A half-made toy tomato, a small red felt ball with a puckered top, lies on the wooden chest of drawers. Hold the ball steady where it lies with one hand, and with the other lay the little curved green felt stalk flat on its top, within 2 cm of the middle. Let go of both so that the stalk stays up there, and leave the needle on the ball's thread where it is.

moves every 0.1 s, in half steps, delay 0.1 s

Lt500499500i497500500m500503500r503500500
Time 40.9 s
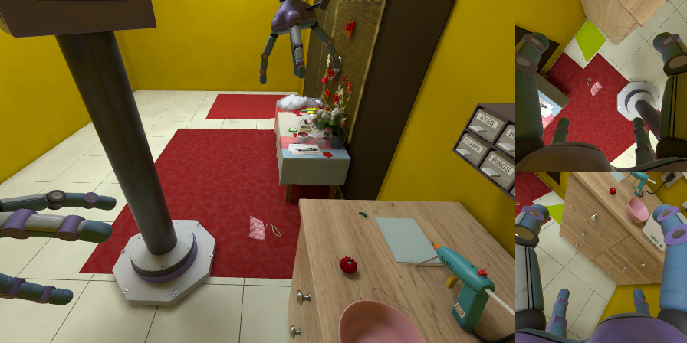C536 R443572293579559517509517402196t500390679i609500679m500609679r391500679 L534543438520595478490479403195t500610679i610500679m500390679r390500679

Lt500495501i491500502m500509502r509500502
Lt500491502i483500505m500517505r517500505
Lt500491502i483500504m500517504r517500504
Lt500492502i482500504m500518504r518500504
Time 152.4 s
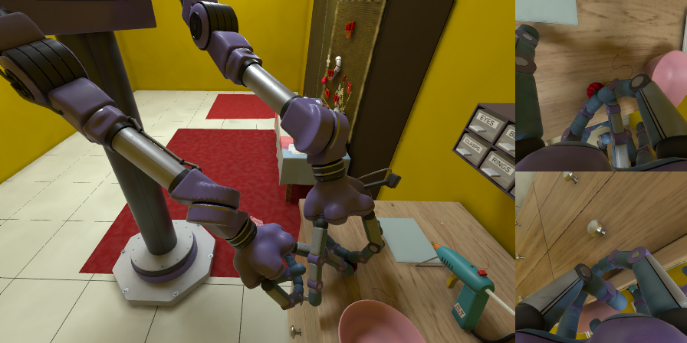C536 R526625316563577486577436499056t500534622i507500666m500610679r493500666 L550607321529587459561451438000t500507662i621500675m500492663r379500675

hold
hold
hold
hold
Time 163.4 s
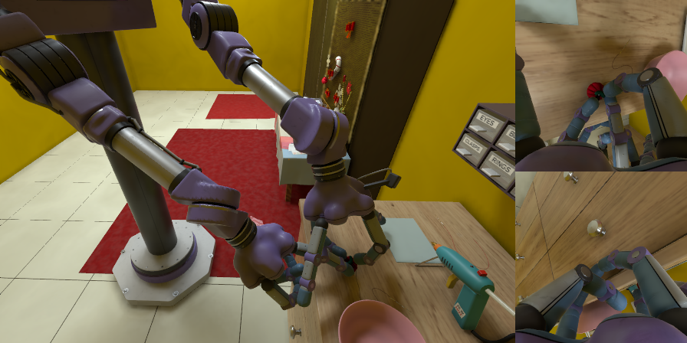C536 R526625316563577486577436499056t500534622i507500666m500610679r493500666 L550607321529587459561451438017t500519663i645500658m500482663r354500657

hold
hold
hold
hold
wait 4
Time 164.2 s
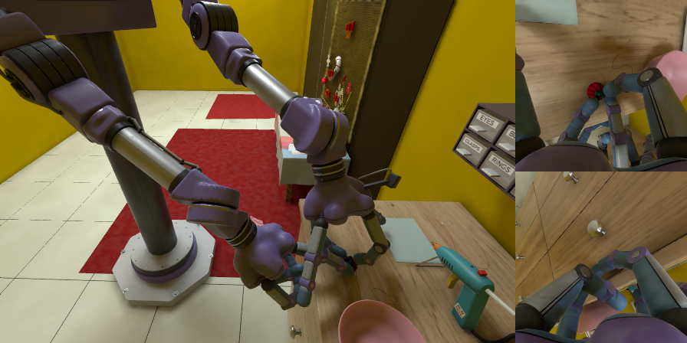C536 R526625316563577486577436499056t500534622i507500666m500610679r493500666 L550607321529587459561451438017t500519663i645500658m500482663r354500657

hold
hold
hold
hold
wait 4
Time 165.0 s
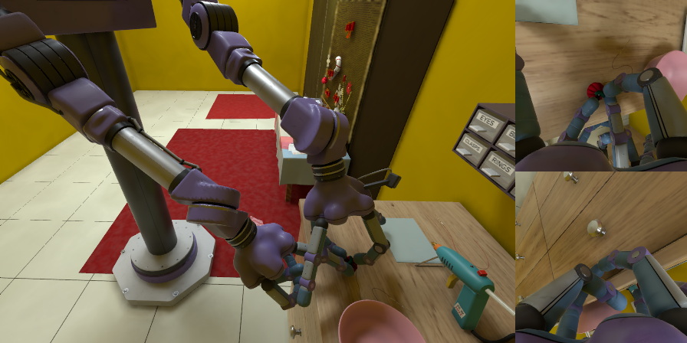C536 R526625316563577486577436499056t500534622i507500666m500610679r493500666 L550607321529587459561451438017t500519663i645500658m500482663r354500657

hold
L500492502
L499482506
L503476514498500498500
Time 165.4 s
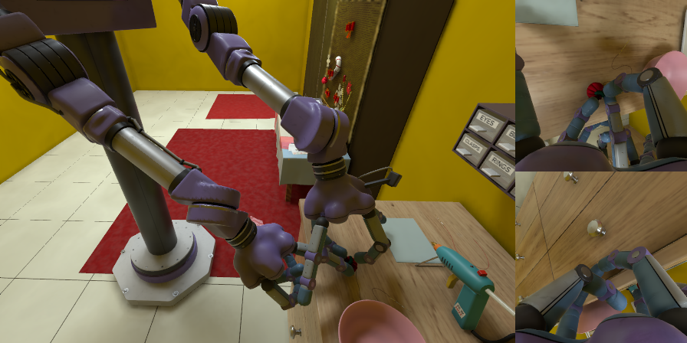C536 R526625316563577487577436499056t500534622i507500666m500610679r493500666 L550606321529587459561451438017t500519663i646500658m500482663r354500657

L509472523497500496500
L518470537494498493500
L525466550490498492500
L530466563490498490500
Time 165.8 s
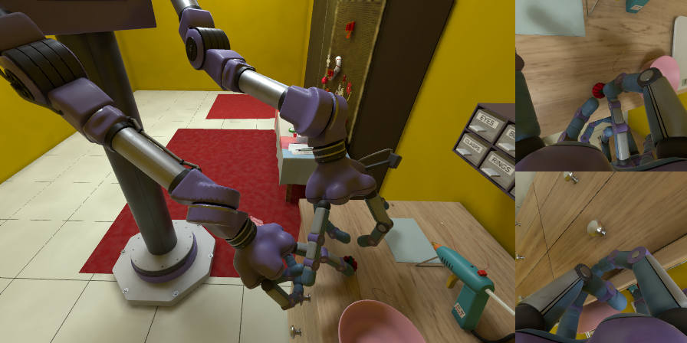C536 R526625316563576487577436499056t500534622i507500666m500610679r493500666 L552600325531585457560448439017t500519663i646500658m500482663r354500657

L533462569489496486500
R500498500 L534464573489494486500
L534466573491496488500
R500498500 L531468569493496487500
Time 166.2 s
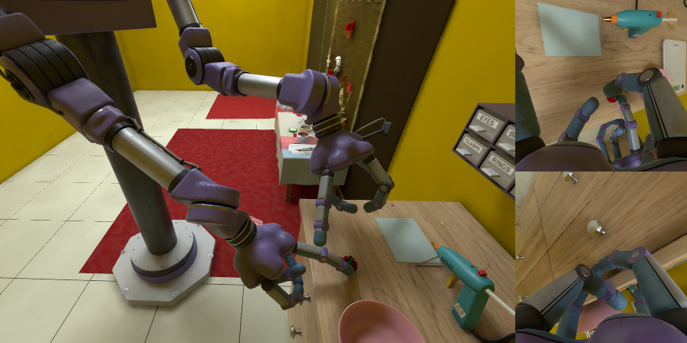C536 R526625316563576487577436499056t500534622i507500666m500610679r493500666 L560591342541577451556437446017t500519663i646500658m500482663r354500657

R499496496 L527470562496496489500
R497494495 L523476552496496491500
R496494493 L519482543498498492500
R494492491 L513488532499498494500
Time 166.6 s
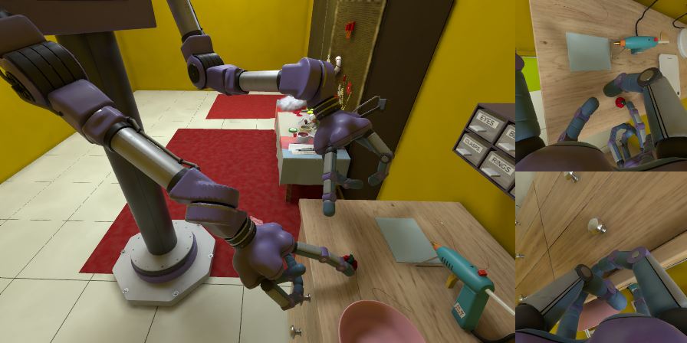C536 R525624315563577487577436500056t500534622i507500666m500610679r493500666 L565585354548572450552431449017t500519663i646500658m500482663r354500657

R493486485 L511490522499498496500
R482486481500496500500 L507494513
R473482477500492500500 L501498504500500498500
R456482474500490498500 L500500500
